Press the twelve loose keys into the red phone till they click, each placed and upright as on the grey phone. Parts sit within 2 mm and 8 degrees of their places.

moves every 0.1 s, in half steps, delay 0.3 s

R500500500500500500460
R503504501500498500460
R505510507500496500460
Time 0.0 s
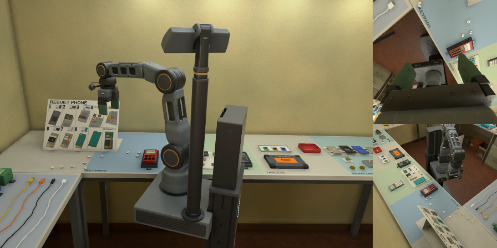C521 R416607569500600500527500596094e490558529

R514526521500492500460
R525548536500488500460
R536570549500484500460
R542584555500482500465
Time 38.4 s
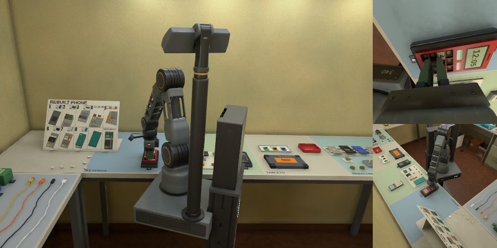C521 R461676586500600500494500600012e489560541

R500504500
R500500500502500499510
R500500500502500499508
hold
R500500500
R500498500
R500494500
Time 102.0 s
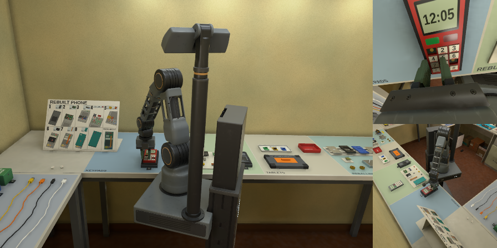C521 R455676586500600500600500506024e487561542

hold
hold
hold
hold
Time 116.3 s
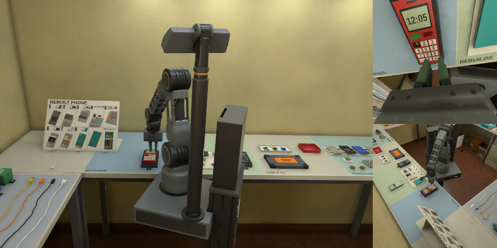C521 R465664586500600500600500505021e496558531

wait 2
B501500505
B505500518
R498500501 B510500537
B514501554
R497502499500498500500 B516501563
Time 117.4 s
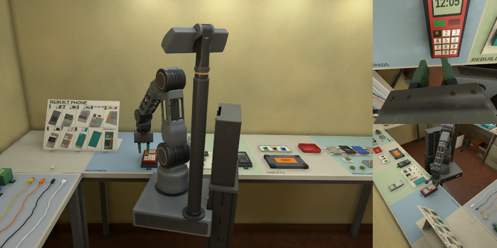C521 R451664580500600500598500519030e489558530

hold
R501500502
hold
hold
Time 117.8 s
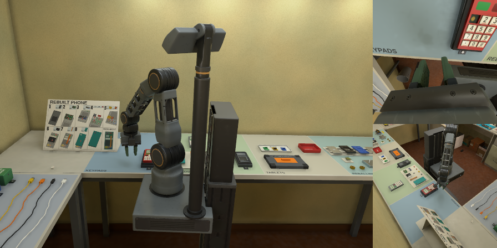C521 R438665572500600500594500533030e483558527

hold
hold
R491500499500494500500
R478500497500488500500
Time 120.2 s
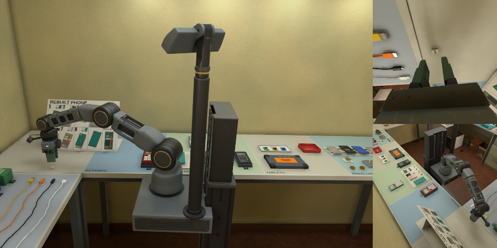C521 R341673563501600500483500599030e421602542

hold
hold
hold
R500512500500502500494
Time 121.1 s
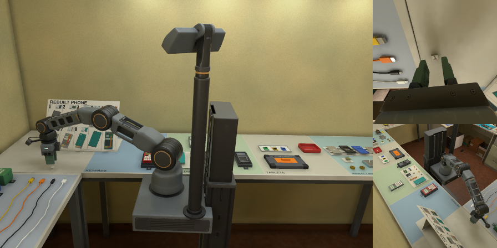C521 R340676563500600500482500598030e420605542

R500514500
R500508500
hold
hold
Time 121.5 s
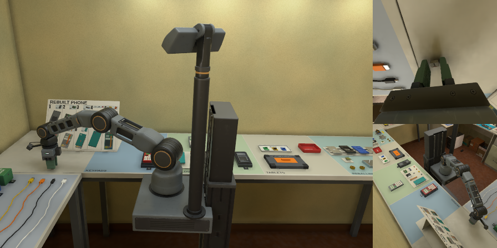C521 R340683563500600500483500599024e419608542

R500498500500500500476
hold
hold
hold
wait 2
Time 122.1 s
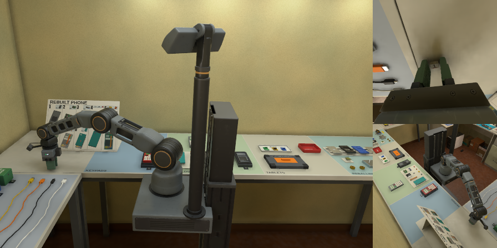C521 R340683563500600500483500599024e418609542

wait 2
R500490500
R500474500
R502446499500502500500
R509426501500506500500
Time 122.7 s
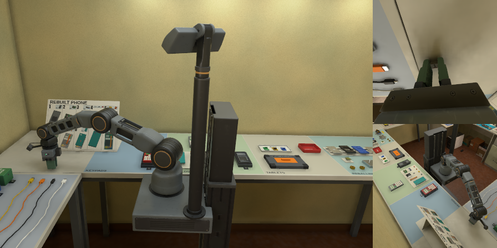C521 R340683563500600500483500599016e418609542

R532430508500518500500
R561452517499532498500
R595476524499544498500
R621490530500550500500
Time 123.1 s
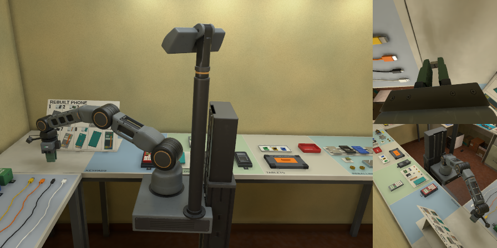C521 R341671564499600500487500599016e420604542

R636496533500554500500
R639500534499554498500
R639502534499554498500
R639500534499554498500
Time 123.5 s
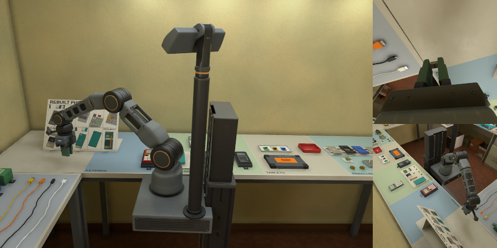C521 R362667569499600500519500598016e433585543

R639500534501554497500
R639500534501554497500
R639500534499554498500
R639500534500554500500
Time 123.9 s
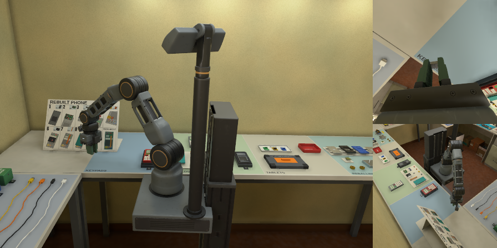C521 R391667577499600500555501583016e451571543

R639500534500554500500
R637500535499554498500
R635504536499554498500
R631508535501554497500
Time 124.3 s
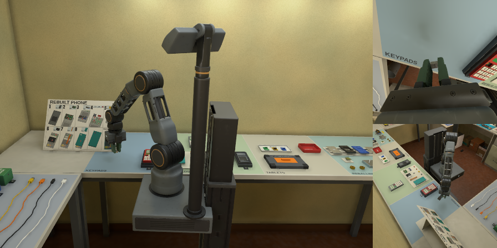C521 R417667584499600500580501560016e467563541

R607516528501546497500
R575520521499536498500
R540516512499522498500
R515508507499510498500
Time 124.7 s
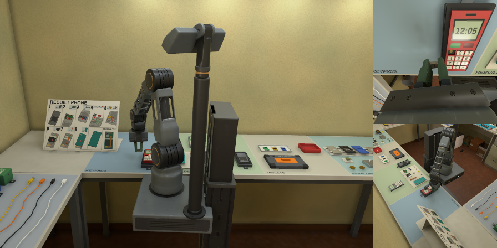C521 R448668592499600500598501520016e479560538

hold
hold
R500500500
hold
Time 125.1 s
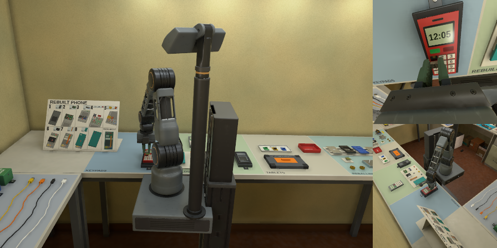C521 R455671594500600500600500506016e481560540

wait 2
R498508501
R498514501
R498518501
R500520500
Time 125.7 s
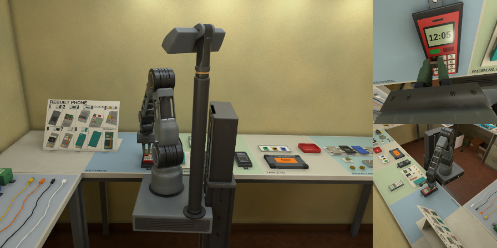C521 R455671594500600500600500506016e480560540

R500520500
R500516500
R499512498
hold
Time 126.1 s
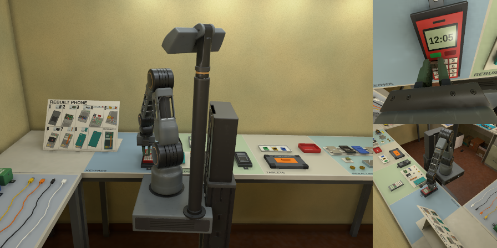C521 R455675594500600500600500506016e479561543

hold
R500502500
R500498500501500502510
R500498500501500502508
hold
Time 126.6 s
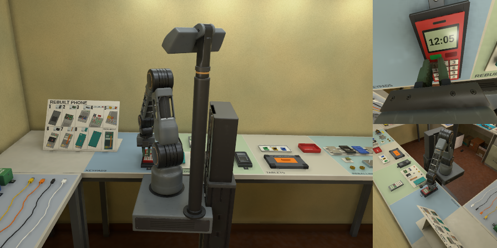C521 R455676594500600500600500506016e479562544

hold
R500498500
R500494500
R500488500
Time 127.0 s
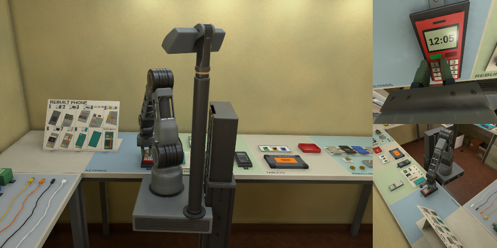C521 R455676594499600500600501506026e479562544

hold
hold
hold
R500500500499500498476
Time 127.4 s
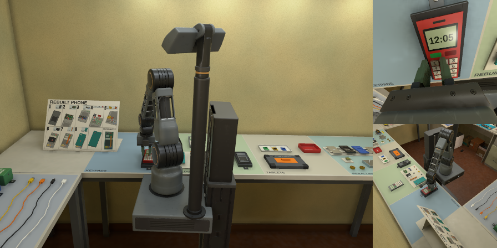C521 R455674594499600500600501506024e479561543

hold
hold
hold
hold
hold
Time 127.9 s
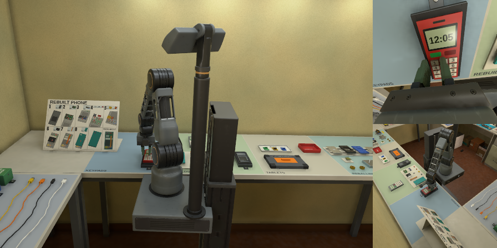C521 R455674594500600500600500506024e479561543

hold
hold
hold
hold
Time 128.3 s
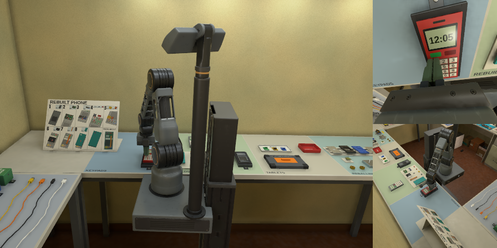C521 R455674594500600500600500506000e479561543

R500506500
R500514500
R500524500
R500526500
R502524499
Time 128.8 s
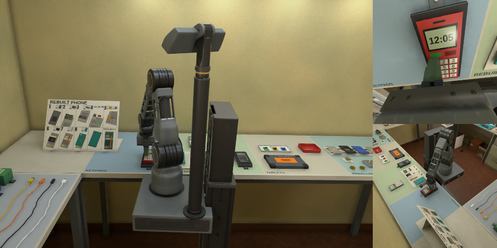C521 R455675594500600500600500506000e479561543

R502524499500500500500
hold
hold
R502516499
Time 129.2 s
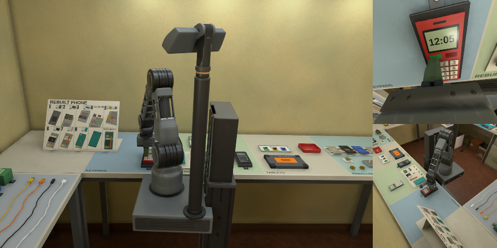C521 R455676594500600500600500506000e478562545

R501500497
R502466493
R507428483502500499540
R515410457502500499540
R521420433500500500540
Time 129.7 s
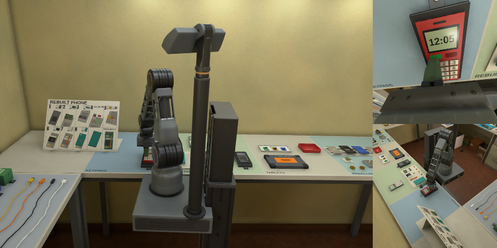C521 R455676594500600500600500506000e479562544

R524448428500500500540
R523476437498500501540
R514494461498500501540
R505500483500500500540
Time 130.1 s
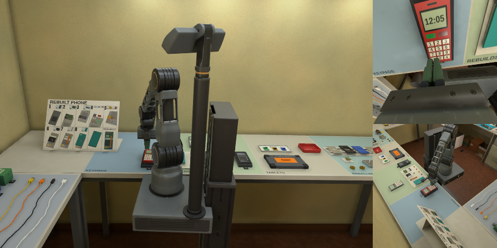C521 R458660586500600501600500506006e487558526

R499500496499500498540
R498500501499500498540
R501500502500500500540
R500500500500500500534
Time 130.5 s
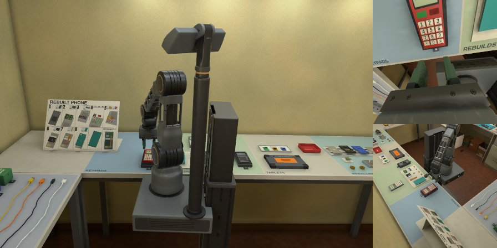C521 R461657577500600501600500506042e492558515

R500500500
hold
hold
hold
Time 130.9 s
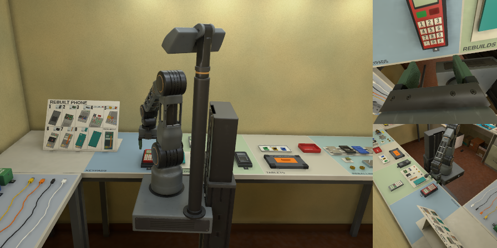C521 R461657577500600501600500506073e492558515

hold
hold
hold
hold
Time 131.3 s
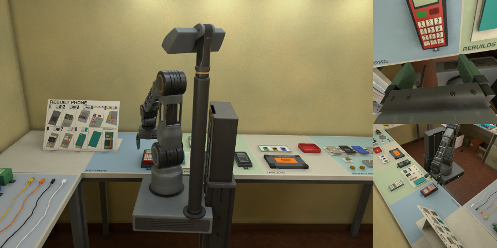C521 R461657577500600500600500506094e492558515

hold
hold
hold
hold
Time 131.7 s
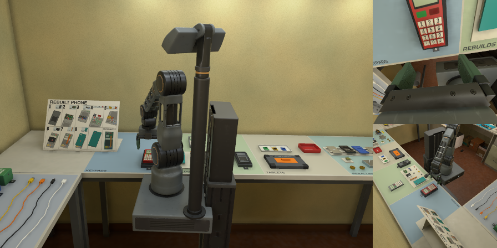C521 R461657577500600500600500506094e492558515

hold
hold
hold
hold
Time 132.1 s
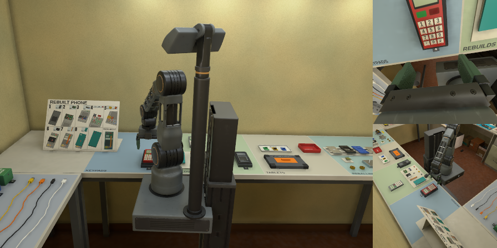C521 R461657577500600500600500506094e492558515

done
